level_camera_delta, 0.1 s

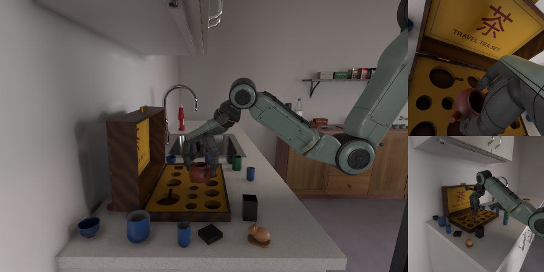R -13 250 613, 0 100 -1, -86 0 51, 42, tips 20 14 149, 19 95 150, 8 54 75, -14 52 68. Base. Camera 354, 0 23 97, 100 0 0

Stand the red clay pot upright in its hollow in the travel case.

R469497488500518501485t502527496i503473496m500500500r500500500
